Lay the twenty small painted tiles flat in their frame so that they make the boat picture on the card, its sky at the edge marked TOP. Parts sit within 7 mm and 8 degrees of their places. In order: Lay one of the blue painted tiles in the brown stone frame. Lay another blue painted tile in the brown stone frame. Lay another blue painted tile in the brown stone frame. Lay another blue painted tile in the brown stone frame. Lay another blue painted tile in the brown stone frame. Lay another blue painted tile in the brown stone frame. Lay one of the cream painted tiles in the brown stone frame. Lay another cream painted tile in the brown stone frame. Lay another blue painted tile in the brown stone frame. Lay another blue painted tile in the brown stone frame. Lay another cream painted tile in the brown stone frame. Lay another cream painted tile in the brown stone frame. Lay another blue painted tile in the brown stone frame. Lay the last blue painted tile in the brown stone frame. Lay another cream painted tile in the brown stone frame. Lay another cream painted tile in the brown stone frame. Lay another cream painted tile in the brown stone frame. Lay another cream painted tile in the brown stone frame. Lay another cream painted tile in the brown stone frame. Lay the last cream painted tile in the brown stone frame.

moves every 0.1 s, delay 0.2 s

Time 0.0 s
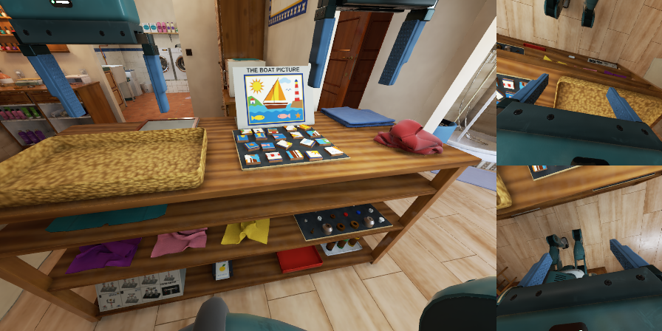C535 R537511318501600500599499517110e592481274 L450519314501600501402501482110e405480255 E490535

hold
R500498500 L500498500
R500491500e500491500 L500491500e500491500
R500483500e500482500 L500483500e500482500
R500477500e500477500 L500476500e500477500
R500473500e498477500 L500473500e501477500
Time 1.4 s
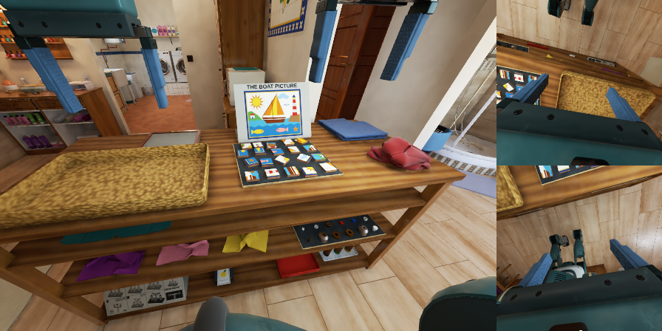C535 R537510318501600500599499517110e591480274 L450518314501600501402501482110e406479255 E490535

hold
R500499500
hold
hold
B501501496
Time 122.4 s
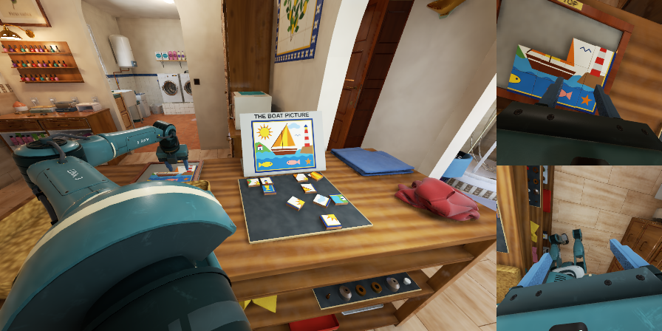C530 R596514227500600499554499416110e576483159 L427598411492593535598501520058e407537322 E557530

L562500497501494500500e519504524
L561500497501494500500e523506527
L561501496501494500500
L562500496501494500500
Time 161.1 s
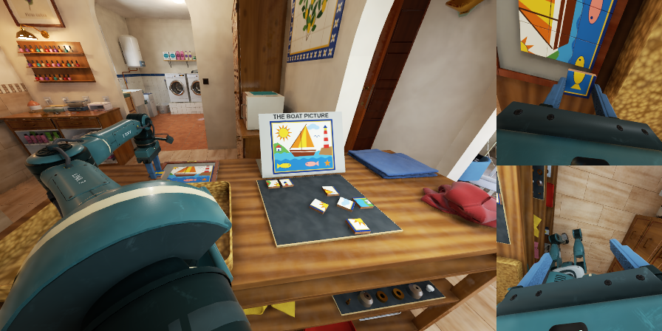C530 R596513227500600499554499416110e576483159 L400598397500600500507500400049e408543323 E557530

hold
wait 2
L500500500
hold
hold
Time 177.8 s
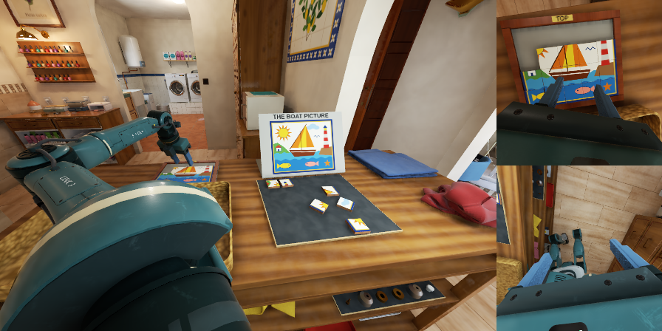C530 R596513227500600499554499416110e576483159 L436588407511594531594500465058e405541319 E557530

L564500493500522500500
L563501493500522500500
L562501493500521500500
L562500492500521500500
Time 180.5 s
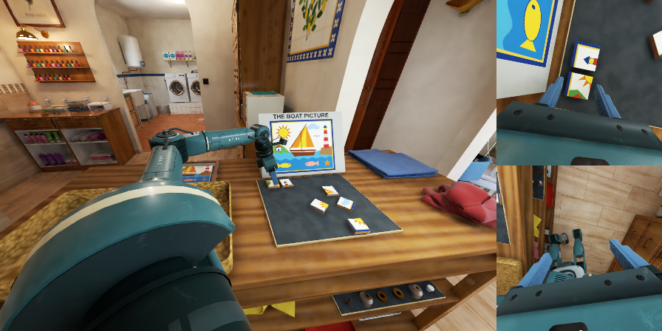C530 R596513227500600499554499416110e576483159 L526602396532594506514501401058e446545352 E557530

L501507500
L500503500
hold
L500500500500500500487
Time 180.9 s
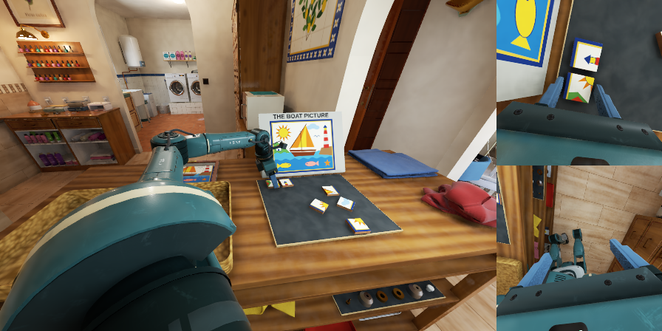C530 R596513227500600499554499416110e576483159 L526605396532594506514501401058e446546352 E557530

hold
hold
hold
hold
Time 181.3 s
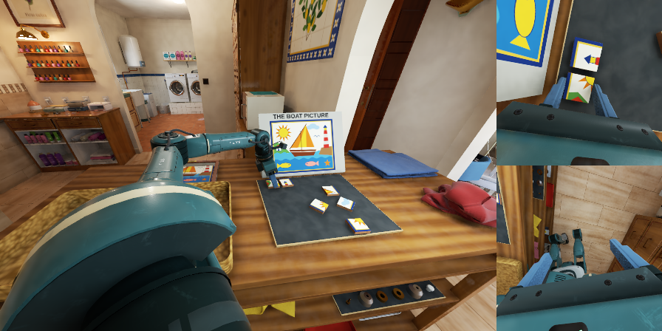C530 R596513227500600499554499416110e576483159 L526605396532594505514501401049e446546352 E557530

L500500500500500500494
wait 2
L499494500
L497488500
L487481503500496500500
L473478507500491500500
L455482511500485500500
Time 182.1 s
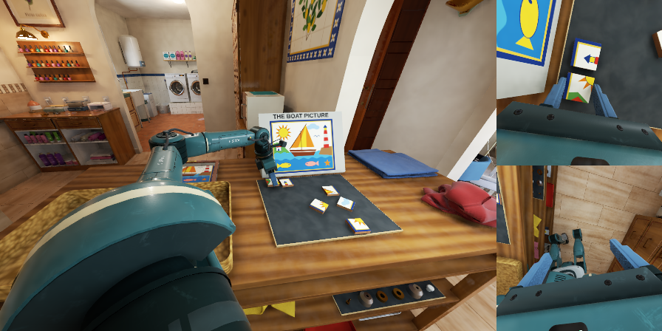C530 R596513227500600499554499416110e576483159 L524600397532595506516501401049e444545351 E557530

L442491513500480500500
L436497515500478500500
L435499515500478500500
L435500515500478500500
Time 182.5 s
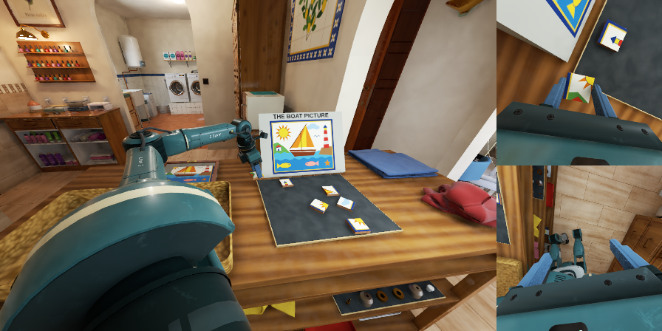C530 R596513227500600499554499416110e576483159 L501596402530594514542501409049e430543344 E557530

L434500515500478500500
L434500515500478500500e476498479
L434500515500478500500e480500481
L434500514500478500500e483499482
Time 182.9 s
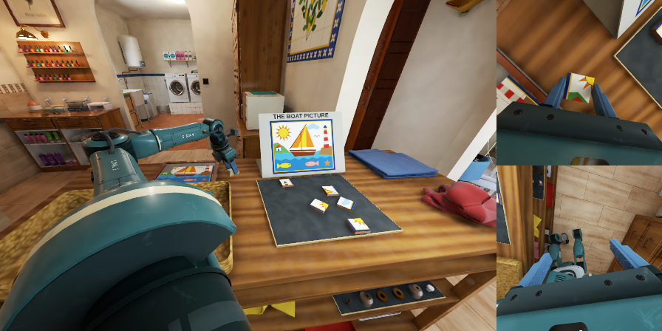C530 R596513227500600499554499416110e576483159 L474596408524594523568500427049e418541334 E557530

L434500514500478500500e486497484
L434500514500478500500e490500489
L434500514500477500500
L434500514500477500500
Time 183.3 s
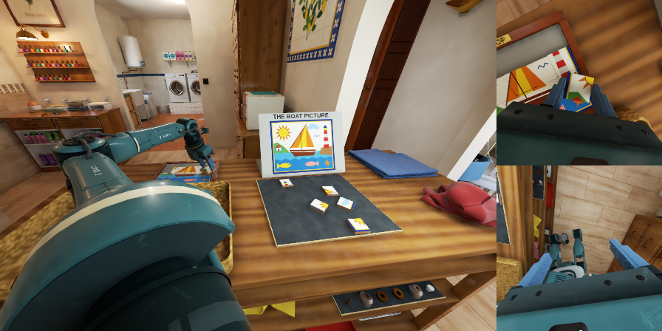C530 R596514227500600499554499416110e576483159 L446596414516594529588500453049e411541328 E557530

L434500514500478500500
L435500514500478500500
L437502513500479500500
L446506511500482501500
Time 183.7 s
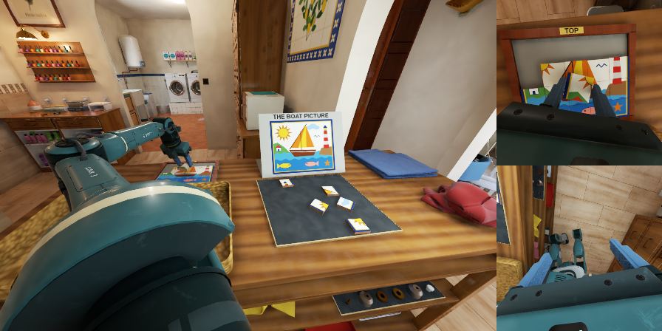C530 R596514227500600499554499416110e576483159 L418596420507594533599499484049e411540328 E557530

L458510509500486501500
L475512506501491501500
L489512503501496500500
L497507501
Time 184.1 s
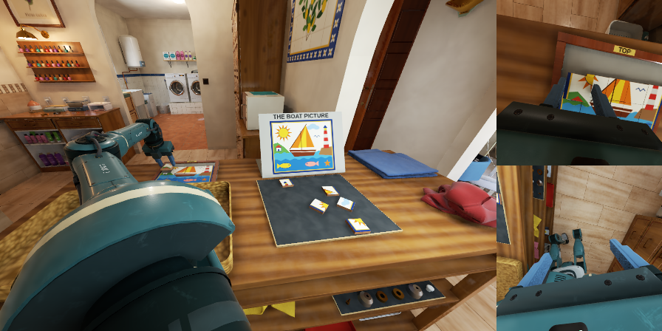C530 R596514227500600499554499416110e576483158 L399600424499594533600499505049e415541332 E557530

L500502501500500500500
hold
L501500500
hold
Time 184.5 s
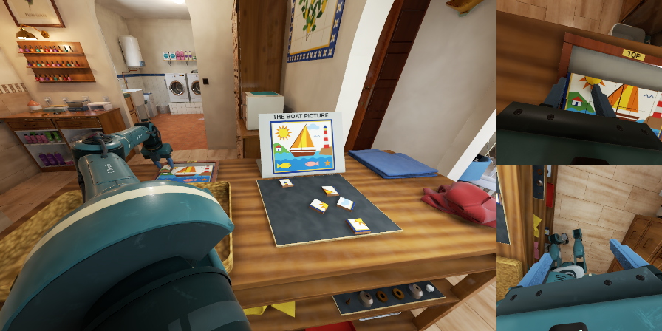C530 R596514227500600499554499416110e576483159 L398601424498594534600499506049e416542333 E557530

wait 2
L500501500
L500503500500500501500
L500505500
L500505500
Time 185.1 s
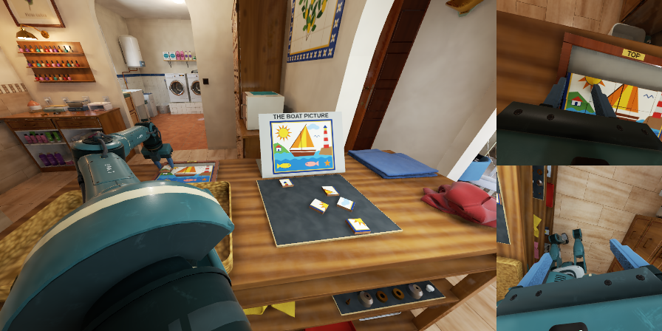C530 R596514227500600499554499416110e576483159 L398602424498594534600500506049e416542333 E557530

L500504500
L501503500
L501502499e498503499
Le497503498
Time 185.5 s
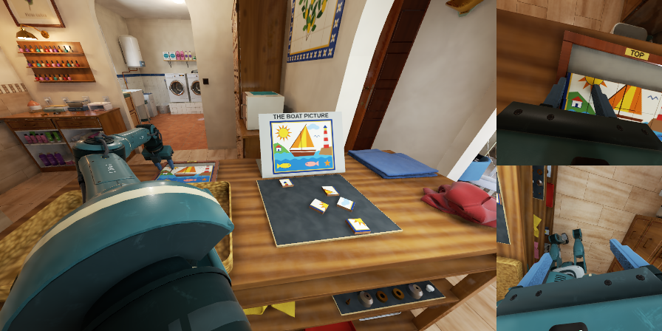C530 R596514227500600499554499416110e576483159 L398604424498594534600500506049e416542333 E557530

L501500498
hold
hold
hold
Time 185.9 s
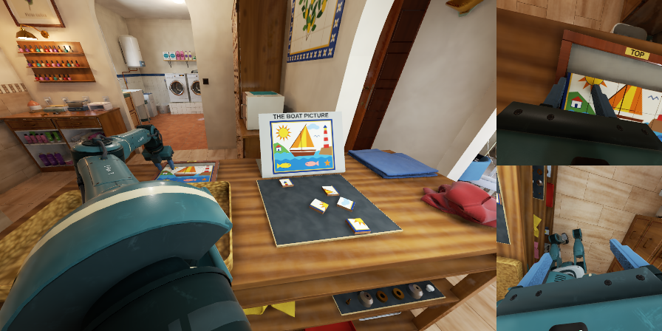C530 R596513227500600499554499416110e576483159 L399604424498594534600500506049e415543332 E557530

hold
L500500500500500500500
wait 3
L500500500500500500510
L500500500500500500509
hold
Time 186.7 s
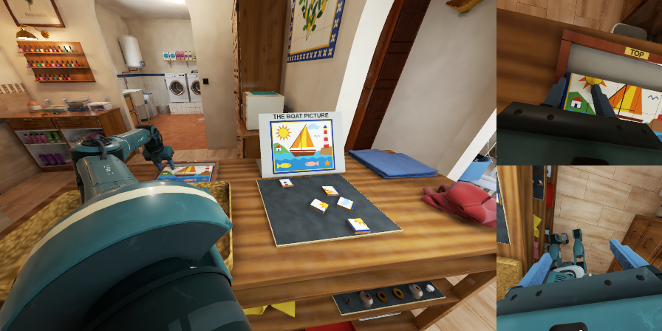C530 R596513227500600499554499416110e576483159 L399604424498594534600500506050e415543332 E557530

hold
L500498499
L500494499
L504488498499500499500
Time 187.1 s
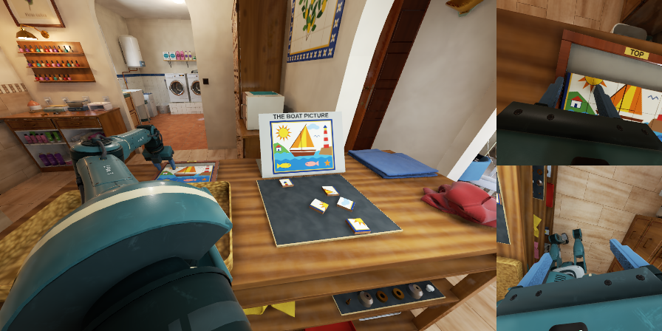C530 R596513227500600499554499416110e576483159 L399604424498594534600500506058e415543332 E557530

L514482497
L528480495500499500500
L543484493
L553491491500499500500
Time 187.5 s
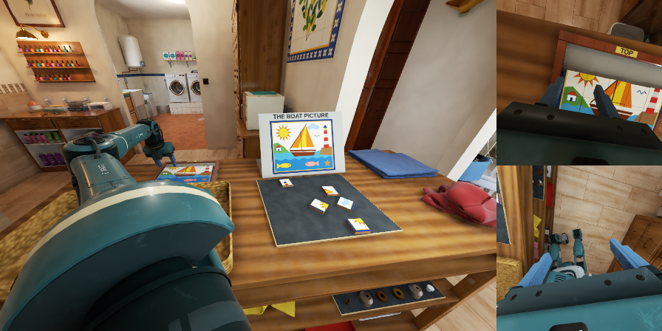C530 R596513227500600499554499416110e576483159 L405597422498594534600500507058e413540330 E557530

L558497490500499500500e497496496
L560499490500498500500e501498501
L561500490e505501507
L561500490499499500500
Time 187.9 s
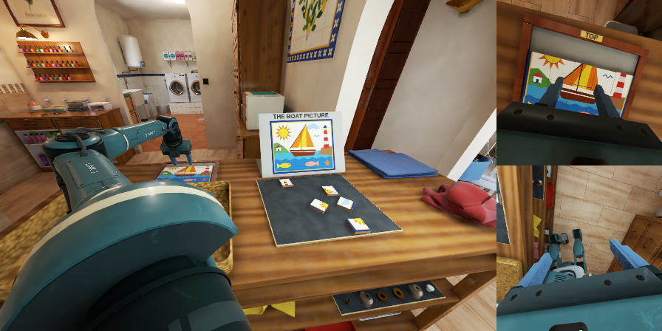C530 R596513227500600499554499416110e576483159 L429595418497594534600500509058e411537327 E557530

L561500490499499500500
L561501489
L561501490500499500500
L561500490500498499500
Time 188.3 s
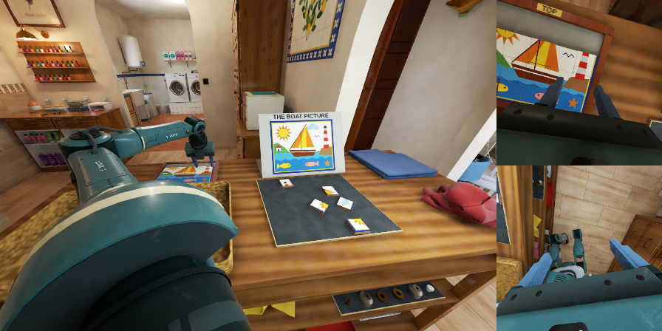C530 R596514227500600499554499416110e576483159 L454595414497594533600500510058e416538333 E557530

L561500490
L561500489500499500500
L561500489500499500500
L560500490
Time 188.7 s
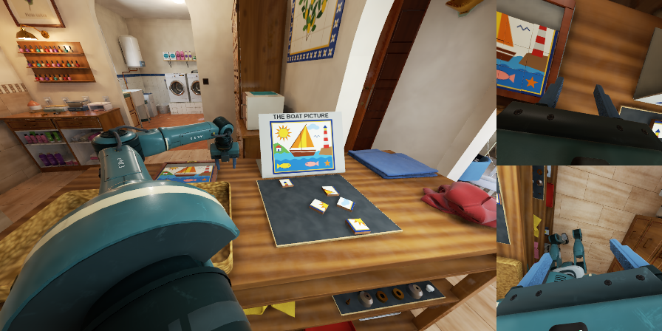C530 R596514227500600499554499416110e576483159 L480595410496594533599500512058e426541342 E557530

L560501490500499500500
L560501490500498500500
L561500490
L561499489500499500500
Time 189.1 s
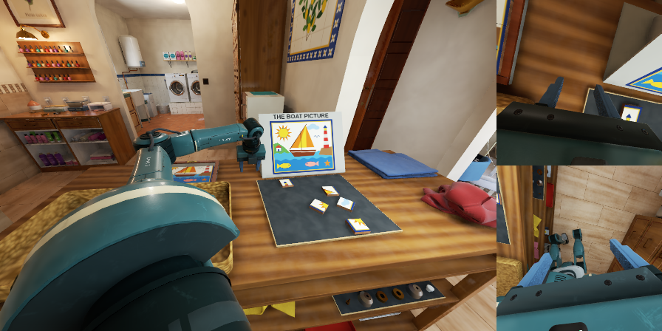C530 R596514227500600499554499416110e576483159 L506595405495594533599500514058e443546351 E557530

L559500489499499500500e549504511
L554503490
L545507493500499499500
L532512494
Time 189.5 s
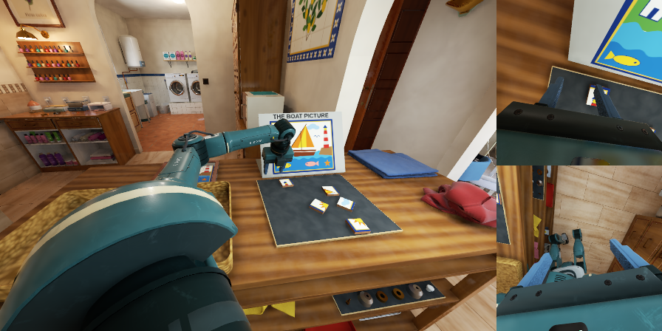C530 R596513227500600499554499416110e576483159 L531595401495594533599500515058e464548356 E557530

L517513497
L506510499
L501505500
hold
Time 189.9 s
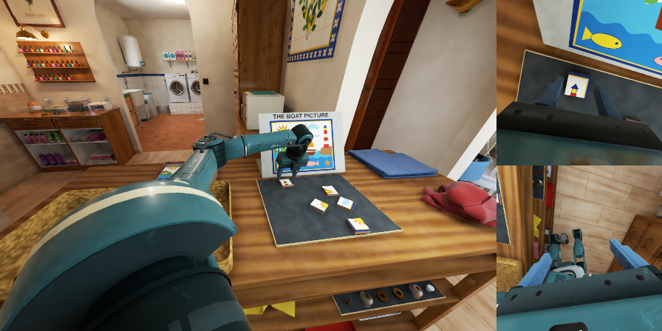C530 R596513227500600499554499416110e576483159 L540599399495594533599499516058e472550356 E557530

hold
L500500500
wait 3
L500502500
L500505500
L500509500
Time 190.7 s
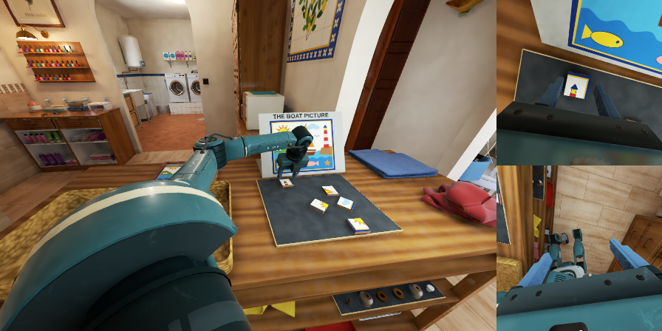C530 R596513227500600499554499416110e576483159 L540600399495594533599499516058e472550356 E557530

L500511500
L500510500
L500507500500500501500
hold
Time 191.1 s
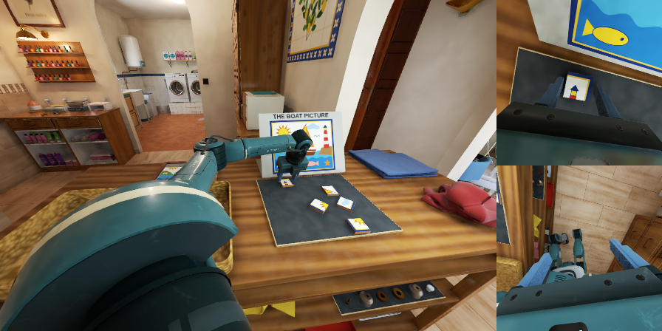C530 R596513227500600499554499416110e576483159 L540604399495594533599499516058e472552356 E557530

L500501500
hold
L500500500500500500487
hold
hold
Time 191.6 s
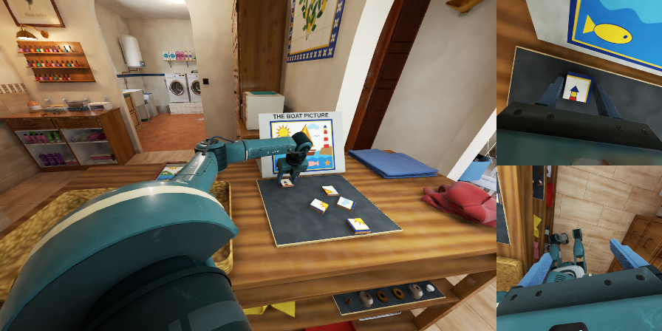C530 R596513227500600499554499416110e576483159 L540605399495594533599500516058e472552356 E557530

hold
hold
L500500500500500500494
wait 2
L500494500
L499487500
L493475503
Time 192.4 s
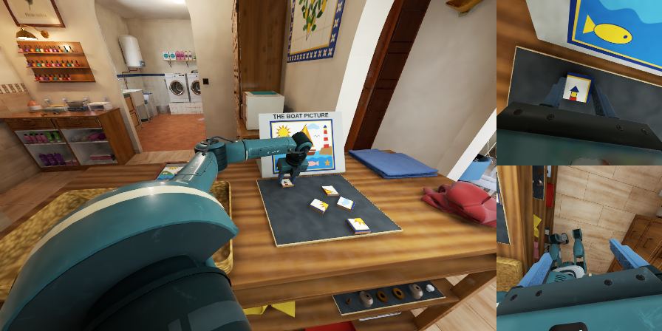C530 R596513227500600499554499416110e576483159 L540605399494594533599500516049e472552356 E557530

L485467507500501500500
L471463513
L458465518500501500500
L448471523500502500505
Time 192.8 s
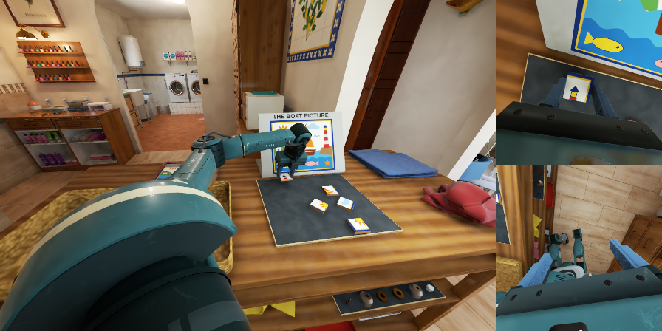C530 R596513227500600499554499416110e576483159 L535594401495594533599500515050e467548356 E557530

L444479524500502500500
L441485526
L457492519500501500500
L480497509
